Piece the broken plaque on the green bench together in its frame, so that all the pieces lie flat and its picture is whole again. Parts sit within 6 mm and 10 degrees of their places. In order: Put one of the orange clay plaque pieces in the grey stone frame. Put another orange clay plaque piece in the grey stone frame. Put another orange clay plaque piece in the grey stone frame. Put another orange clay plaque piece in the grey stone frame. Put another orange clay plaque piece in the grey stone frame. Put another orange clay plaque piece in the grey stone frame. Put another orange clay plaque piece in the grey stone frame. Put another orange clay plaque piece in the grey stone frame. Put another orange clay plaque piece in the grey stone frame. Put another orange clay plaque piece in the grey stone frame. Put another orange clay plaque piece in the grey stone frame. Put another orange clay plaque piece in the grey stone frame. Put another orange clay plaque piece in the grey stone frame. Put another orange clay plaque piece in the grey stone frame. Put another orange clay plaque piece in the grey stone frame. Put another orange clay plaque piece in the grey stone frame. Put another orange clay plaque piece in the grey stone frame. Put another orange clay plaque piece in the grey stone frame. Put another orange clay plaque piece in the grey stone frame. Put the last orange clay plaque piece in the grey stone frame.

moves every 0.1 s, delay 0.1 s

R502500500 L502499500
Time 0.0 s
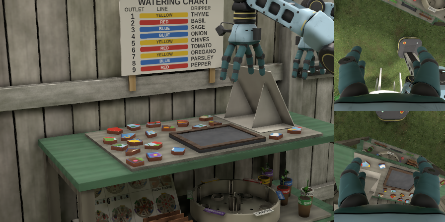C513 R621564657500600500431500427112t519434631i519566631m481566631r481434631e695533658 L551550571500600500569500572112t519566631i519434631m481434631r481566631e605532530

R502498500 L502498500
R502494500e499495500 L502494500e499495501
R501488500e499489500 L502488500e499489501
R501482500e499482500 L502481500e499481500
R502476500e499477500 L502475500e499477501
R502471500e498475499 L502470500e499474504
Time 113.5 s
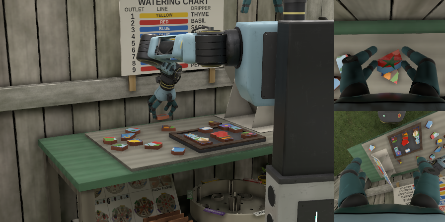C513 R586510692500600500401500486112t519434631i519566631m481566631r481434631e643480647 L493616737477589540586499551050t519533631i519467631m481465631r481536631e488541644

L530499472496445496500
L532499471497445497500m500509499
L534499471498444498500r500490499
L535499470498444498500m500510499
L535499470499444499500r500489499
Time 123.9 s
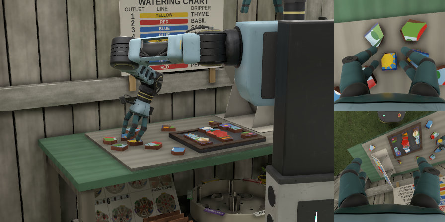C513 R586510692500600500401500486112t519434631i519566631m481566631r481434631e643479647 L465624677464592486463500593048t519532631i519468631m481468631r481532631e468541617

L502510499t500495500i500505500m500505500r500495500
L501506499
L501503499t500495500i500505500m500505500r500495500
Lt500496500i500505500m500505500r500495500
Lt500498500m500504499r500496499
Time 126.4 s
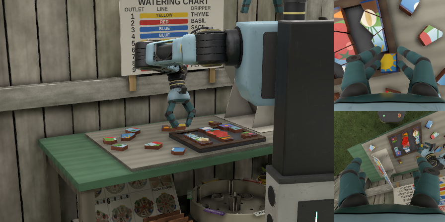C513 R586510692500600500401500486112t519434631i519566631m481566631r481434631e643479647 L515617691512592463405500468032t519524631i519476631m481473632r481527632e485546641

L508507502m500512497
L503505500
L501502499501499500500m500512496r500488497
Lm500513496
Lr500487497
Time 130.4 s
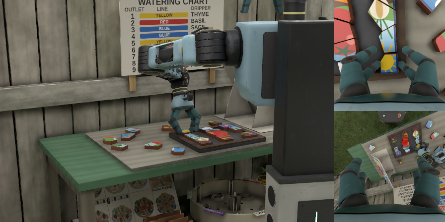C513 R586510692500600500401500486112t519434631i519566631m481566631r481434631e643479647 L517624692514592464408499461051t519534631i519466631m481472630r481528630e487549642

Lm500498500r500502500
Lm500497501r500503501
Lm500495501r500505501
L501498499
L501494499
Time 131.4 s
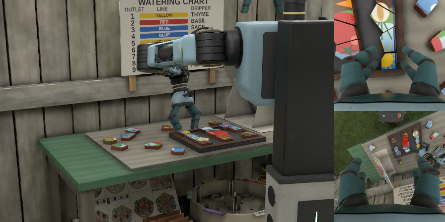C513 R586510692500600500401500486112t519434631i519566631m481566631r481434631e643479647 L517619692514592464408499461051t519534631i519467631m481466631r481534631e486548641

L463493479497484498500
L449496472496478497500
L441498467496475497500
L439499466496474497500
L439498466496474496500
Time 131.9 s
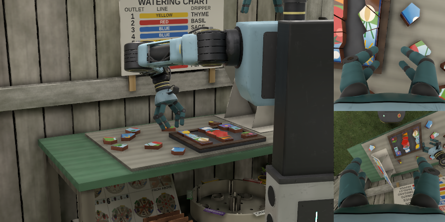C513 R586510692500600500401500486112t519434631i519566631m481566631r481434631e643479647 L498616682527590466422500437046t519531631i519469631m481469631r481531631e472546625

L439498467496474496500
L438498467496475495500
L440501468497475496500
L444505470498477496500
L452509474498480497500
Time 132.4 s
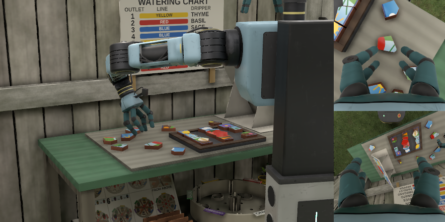C513 R586510692500600500401500486112t519434631i519566631m481566631r481434631e643479647 L474616670544586474449500414046t519531631i519469631m481469631r481531631e467545613

L465511480499485497500
L478510487499491499500
L490508493
L497506497
L501503499500500500500
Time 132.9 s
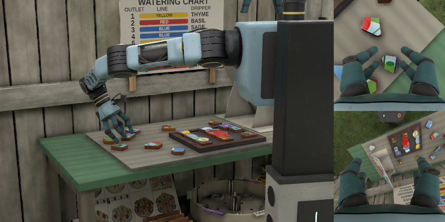C513 R586510692500600500401500486112t519434631i519566631m481566631r481434631e644479647 L459620663552584483468500405046t519531631i519469631m481469631r481531631e466546610

hold
hold
L501499499
hold
L501501499
L502506498
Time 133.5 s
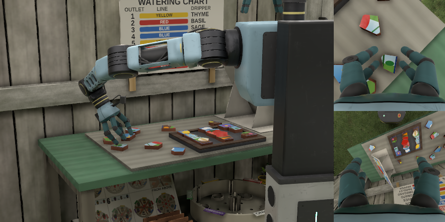C513 R586510692500600500401500486112t519434631i519566631m481566631r481434631e643479647 L459621663552584483468500405046t519531631i519469631m481469631r481531631e466547610

L502510498500499501500
L502512498
L501510499t500495500i500505500m500504500r500495500
L501507499500500500500
L501504500t500495500m500505500r500495500
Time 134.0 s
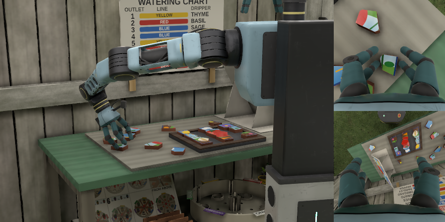C513 R586510692500600500401500486112t519434631i519566631m481566631r481434631e643479647 L459626662552584483469500405042t519529631i519471631m481470631r481529631e467548611

Lt500496500i500504500m500504500r500495500
Lt500499500i500501500m500501500r500499500
Lt500496499i500506499m500506499r500493499
L501498499t500493498i500511497m500512497r500487497
L501497499t500490497i500515496m500516496r500483495
L501493499t500494498i500511497
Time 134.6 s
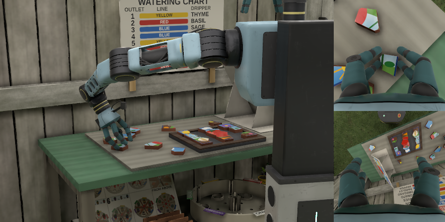C513 R586510692500600500401500486112t519434631i519566631m481566631r481434631e643479647 L459627662552584483469500405027t519522630i519479630m481473631r481526631e467549612

L502488499t500505502i500493502m500503500r500498500
L504484499500503500500
L510480501500509500500i500490503m500504500
L521479504500519500500m500506500r500496500e500491507
L536479509500533500500e504491514
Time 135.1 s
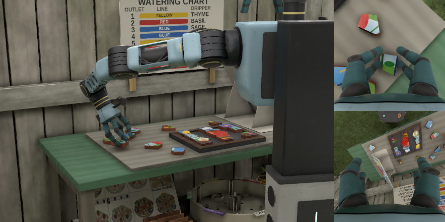C513 R586510692500600500401500486112t519434631i519566631m481566631r481434631e643480647 L460621663550584480463500407029t519523631i519478631m481473631r481527632e466546611

L549482512500545500500m500506499r500495499e507494524
L555488514500552500500m500507499r500494499
L557494515500554500500r500493499
L556498516499554500500
L556499516499554500500m500507498r500492498
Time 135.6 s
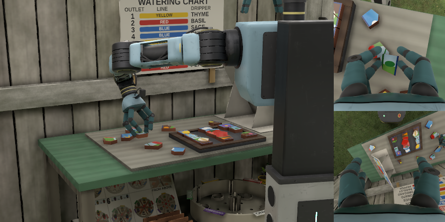C513 R586511693500600500401500486112t519434631i519566631m481566631r481434631e643480647 L478616667529584455417500445030t519523631i519477631m481474632r481527632e469545619

L556499517500555499500m500508498
L557499517500555499500r500491498
L557499517500554500500m500509498r500491498
L557499518500554500500r500490497
L556499519500554500500e538497537
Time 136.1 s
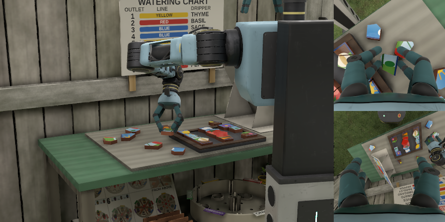C513 R586510692501600500401501486112t519434631i519566631m481566631r481434631e643479647 L501616674487584447403500524030t519523631i519477631m481474632r481526632e480546636

L557499519500554500500m500510497r500490497e541490536
L557499520500554500500r500489497e544486534
L557499520500554500500m500511497
L558499520500554500500
L558499520501554499500r500488497
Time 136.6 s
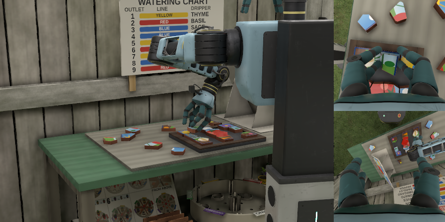C513 R586510692500600500401500486112t519434631i519566631m481566631r481434631e643479647 L527616685450583477458500591031t519523631i519477631m481474632r481526631e502542653

L559499520501555499500m500512497
L559499520501555499500r500487497
L560499520500555499500m500513496
L558499520500553499500
L555499519500549499500r500486497
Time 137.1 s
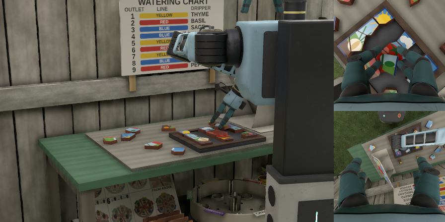C513 R586510692500600500401500486112t519434631i519566631m481566631r481434631e643479647 L550616693448584516531501595031t519523631i519477631m481474631r481526631e514540657

L547501516501542499500m500514496r500486496
L535504511501532499500r500485496
L522506507501521499500
L511506503
L504505501m500515496r500484496
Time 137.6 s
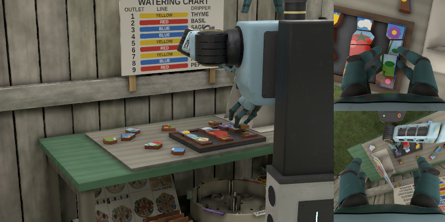C513 R586510692500600500401500486112t519434631i519566631m481566631r481434631e643479647 L570617701466584543579501561031t519523631i519477631m481474631r481526631e522539659

hold
L499501499500500499500
Lm500516496r500483495
hold
hold
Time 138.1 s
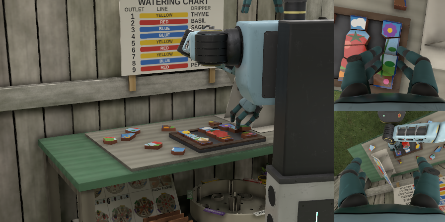C513 R586510692500600500401500486112t519434631i519566631m481566631r481434631e644479647 L570618701467584544580500560031t519523631i519477631m481474631r481526631e522539659

Lm500517495
Lr500482495
Lm500518495
L499500499
Lr500481494
Lm500519495
Lm500519494
hold
Lm500520494r500480494
hold
L501500498499499500500
L501501498m500521494
L501502498r500479493
L500503499m500521493
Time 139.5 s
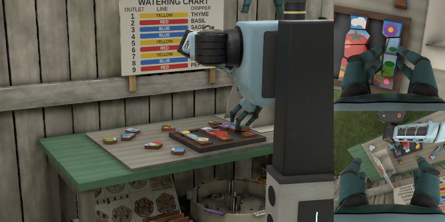C513 R586510692500600500401500486112t519434631i519566631m481566631r481434631e644479647 L570619701467584543580501560031t519523631i519477631m481475631r481525631e522539659

L500504499
L499505499m500522493
L500506499r500478493
L500506499
L500505499m500523492r500478492
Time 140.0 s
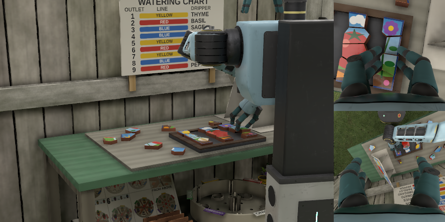C513 R586510692500600500401500486112t519434631i519566631m481566631r481434631e644479647 L570621701467584542580501560031t519523631i519477631m481475631r481525631e523541659

L500503499r500477492
L500502499
hold
Lm500524492
hold
Lm500524491r500476492
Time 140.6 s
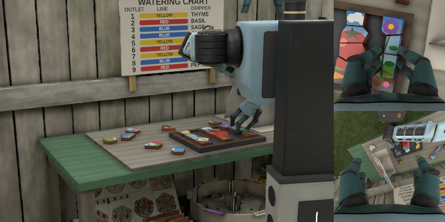C513 R586510692500600500401500486112t519434631i519566631m481566631r481434631e644479647 L570623701467584543580501560031t519523631i519477631m481475631r481525631e523541659

L500500499499500500500
Lm500525491r500476491
hold
L500500499500500500500r500475491
hold
L500500499500499500500
Lm500526490
Lr500474491
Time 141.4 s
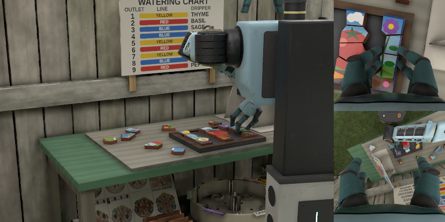C513 R586510692500600500401500486112t519434631i519566631m481566631r481434631e643479647 L570623701467585542579501561031t519523631i519477631m481475631r481525631e523542659

Lt500510500i500490500m500516493r500484494
Lm500515494r500486494
Lm500513494r500488495
Li500496500m500512495r500489496
Lm500510496r500490496
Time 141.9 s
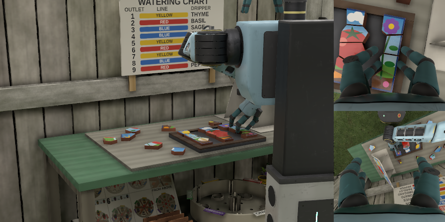C513 R586511692500600500401500486112t519434631i519566631m481566631r481434631e643479647 L570623701467585542579501561048t519532631i519468631m481474630r481526630e523542659

Lt500501500m500509497r500491497
Lm500507498r500493498
Lm500506499r500494499
Lm500505499r500496499
Lm500503500r500497499
Lm500502500r500498500
Lm500501501r500499500
Lm500499501r500500501
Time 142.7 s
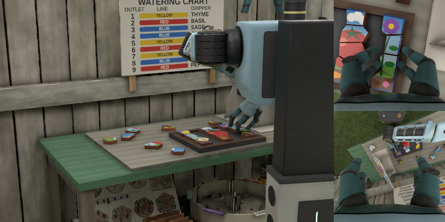C513 R586510692500600500401500486112t519434631i519566631m481566631r481434631e644479647 L570623701467585542579501561051t519534631i519467631m481473630r481527630e523542659

Lm500498501r500501501
L500497499m500497501r500502501
L500494499m500496500r500504500
L500489499m500495500r500505500
L500484499
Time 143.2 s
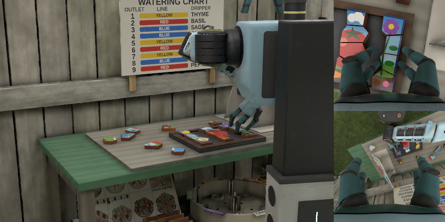C513 R586510692500600500401500486112t519434631i519566631m481566631r481434631e644479647 L570622701467585542579501561051t519534631i519467631m481470631r481530631e523541659

L500481499
L500480499
L500480499
L500481499
L500486499
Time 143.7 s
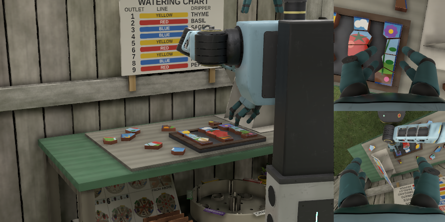C513 R586510692500600500401500486112t519434631i519566631m481566631r481434631e644479647 L571615701467585542579501561051t519534631i519467631m481467631r481533631e521537659

L500492499
hold
hold
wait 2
L504501500500503499500e499505500
L514503500498512497500e496512499
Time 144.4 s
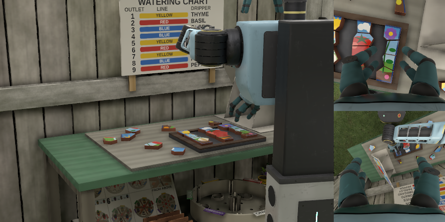C513 R586510692500600500401500486112t519434631i519566631m481566631r481434631e643479647 L571611701467585542579501561051t519534631i519467631m481467631r481533631e521535659

L528506501496524495500e494522498
L541507503496536493500e489532495
L549505506499546492500e488541492
L551500510505552492500e485546488
L546494514511553494500e484548484
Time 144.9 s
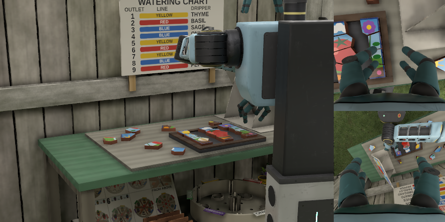C513 R586510692500600500401500486112t519434631i519566631m481566631r481434631e643480647 L584614702489588545596497528051t519534631i519467631m481467631r481533631e518545658

L535489517517548497500e485546482
L523487518520541499500e485541481
L512488517520531501500e487533482
L505491512516521501500e491524486
L502494507510511501500e495514491
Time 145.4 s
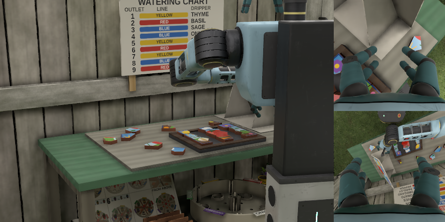C513 R586510692500600500401500486112t519434631i519566631m481566631r481434631e643480647 L599609710529577557591497458051t519534631i519467631m481467631r481533631e512565650

hold
hold
hold
L508502496
L519504494
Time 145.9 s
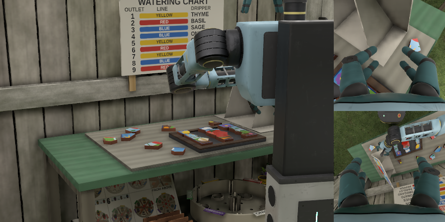C513 R586510692500600500401500486112t519434631i519566631m481566631r481434631e643479647 L600608711532573560588500453051t519534631i519467631m481467631r481533631e511566649

L536508497
L550512503500501500500
L554515507
L549516509
L541517508
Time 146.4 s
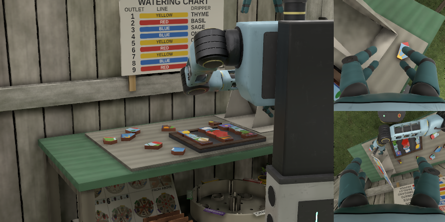C513 R586510692500600500401500486112t519434631i519566631m481566631r481434631e643479647 L614612712532574560588500452051t519534631i519467631m481467631r481533631e525568651

L534516507e540494501
L527514506e534492501
L521510505
L512508503
L505506501
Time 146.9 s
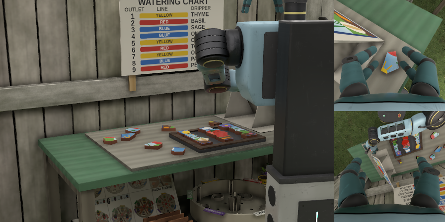C513 R586510692500600500401500486112t519434631i519566631m481566631r481434631e643479647 L630620715533573560588500452051t519534631i519467631m481467631r481533631e544566651

hold
hold
hold
hold
L499505499501499500500
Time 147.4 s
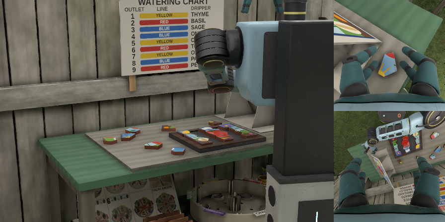C513 R586510692500600500401500486112t519434631i519566631m481566631r481434631e643479647 L631621716533573560588500452051t519534631i519467631m481467631r481533631e544567651

L498510499
L498513499
L498511499t500495500i500505500m500505500r500495500
L499508499
L499505499t500495500i500505500m500505500e502498501
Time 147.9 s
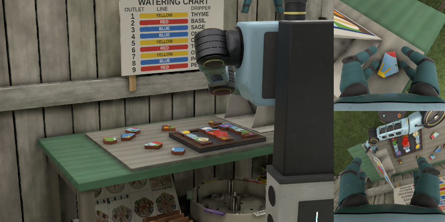C513 R586510692500600500401500486112t519434631i519566631m481566631r481434631e643479647 L630625716532573561588500453045t519530631i519469631m481470631r481530631e545568650

Lt500495500i500505500m500505500r500495500e502495503
Lt500499500i500502500m500501500r500499500
Lt500496499i500506499m500506499r500494499
Lt500493498i500511497m500512497r500488497
L500497499t500490497i500516496m500517496r500483496
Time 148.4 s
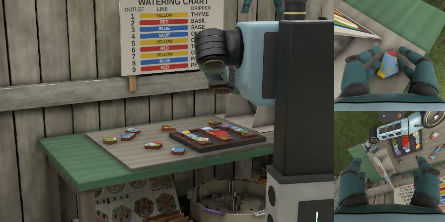C513 R586510692500600500401500486112t519434631i519566631m481566631r481434631e643480647 L630626716532573561588500453034t519526631i519475631m481473631r481527631e546567650

L500495498i500512496m500516496r500484496
L500490498t500504501i500493502m500502500r500498500
L497486498
L490481497500502500500t500506502r500497500
L479479494500504500500m500504500
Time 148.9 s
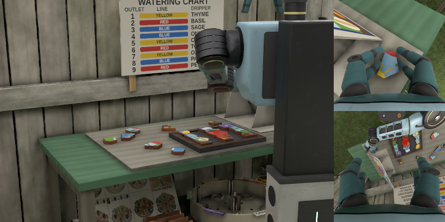C513 R587510692500600500401500486112t519434631i519566631m481566631r481434631e643479647 L629622715533573560588500452031t519524630i519477631m481473631r481527631e543566652

L458479490500509500500r500496500
L439482485500513500500m500505500r500495500
L426487482500516500500
L422494480499517500500m500506499r500494499
L422498479499518500500
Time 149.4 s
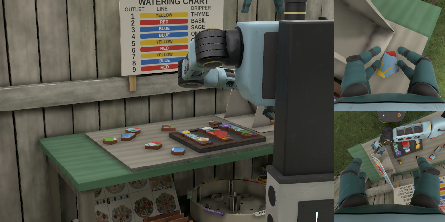C513 R586511693500600500401500486112t519434631i519566631m481566631r481434631e643479647 L605615710543572554578501437033t519525631i519475631m481473632r481527632e512561652

L423499479499518500500r500494499
L423500480499517500500m500507499r500493499
L423500480499517500500m500507498
L422500480499517500500r500492498
L422500480500517500500m500508498
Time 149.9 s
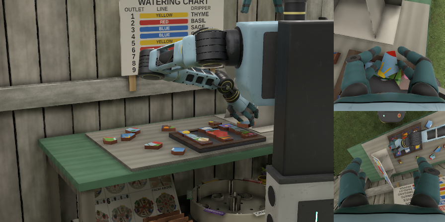C513 R586510692500600500401500486112t519434631i519566631m481566631r481434631e643479647 L572616701555573541559500419033t519525631i519475631m481473632r481527632e483550637

L422499481500517500500
L424499481500517500500r500492498
L429498482500517500500m500509498r500491498
L437499483500515500500
L452502487500512500500
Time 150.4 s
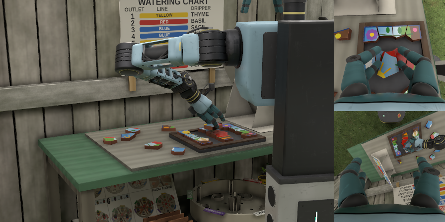C513 R586510692500600500401500486112t519434631i519566631m481566631r481434631e643480647 L540616694563573527539501408033t519525631i519475631m481473631r481526632e469546618

L467505491500508500500m500510497r500490497
L483507495
L493507498m500510497
Lm500511497
Lm500511498r500489497
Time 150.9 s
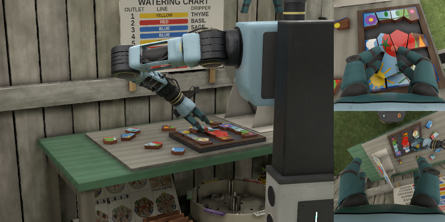C513 R586511692500600500401500486112t519434631i519566631m481566631r481434631e643480647 L532618692565573522532501405033t519525631i519475631m481474631r481526631e468547615

hold
Lm500511498
Lm500512497r500488497
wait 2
Lm500513497
Lr500487497
L502499499
Lm500514497
hold
Lr500486497
hold
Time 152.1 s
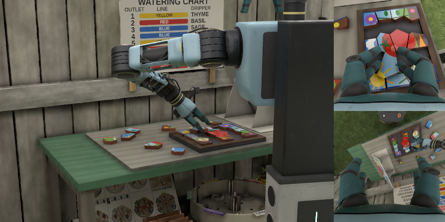C513 R586510692500600500401500486112t519434631i519566631m481566631r481434631e643480647 L532618692565573522532501405033t519525631i519475631m481474631r481526631e468547615

Lm500514496
Lm500515496r500485496
L502499499
L503500498500501501500
L503501498
L502502499r500484496
L502503499m500516496
L501505499
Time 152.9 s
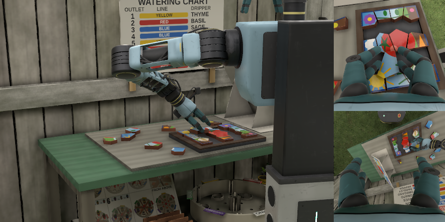C513 R586510692500600500401500486112t519434631i519566631m481566631r481434631e643480647 L532619691564573522531501405033t519525631i519475631m481474631r481526631e468548615

L501506499
L501506499m500516495r500483495
L501506499
L502506499m500517495
L501505499
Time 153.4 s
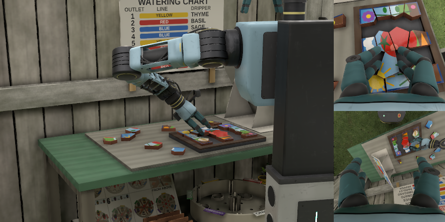C513 R586510692500600500401500486112t519434631i519566631m481566631r481434631e643480647 L532622691564573522531501405033t519525631i519475631m481474631r481526631e469549616

L501503499r500482495
hold
Lm500517495
hold
Lr500481494
hold
Lm500518494
hold
Lt500508500i500492500m500511496r500488496
Lt500510500i500490500m500507497r500492497
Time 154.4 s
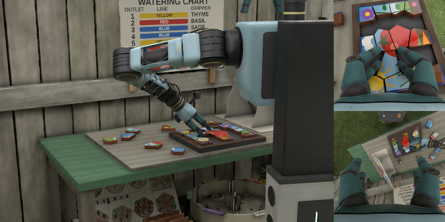C513 R586510692500600500401500486112t519434631i519566631m481566631r481434631e643480647 L532623691564573522531501405033t519525631i519475631m481474631r481526631e469549616

Lm500505497r500494497
Lm500504498r500495498
Lm500503498r500497498
Lm500502499r500498499
Lm500501500r500500499
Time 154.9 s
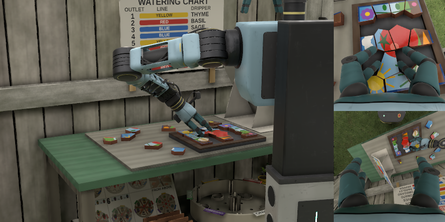C513 R586510692500600500401500486112t519434631i519566631m481566631r481434631e643480647 L532623691564573522531501405052t519534631i519466631m481473630r481526630e469549616

Lm500499500r500501500
Lm500498500r500502500
Lm500497501r500503501
Lm500495501r500505501
Lm500495501r500506501
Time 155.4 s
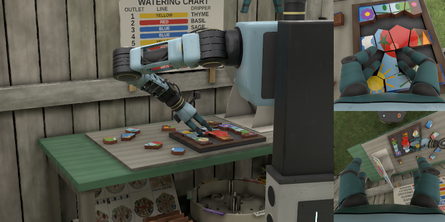C513 R586510692500600500401500486112t519434631i519566631m481566631r481434631e643480647 L532623691564573522531501405053t519534631i519466631m481470630r481529630e469549616

L501499500
L501495500
L501491499
L501485499
L499483500t500506500i500494500m500493500r500506500
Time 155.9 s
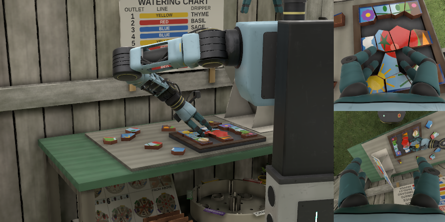C513 R586510692500600500401500486112t519434631i519566631m481566631r481434631e643480647 L532622691564574522531501405053t519534631i519466631m481466631r481534631e469549616

L493482503499497501500
L481485508498494503500
L463490515497489505500
L446495522496485508500e499492501
L436499526496483509500e500491504
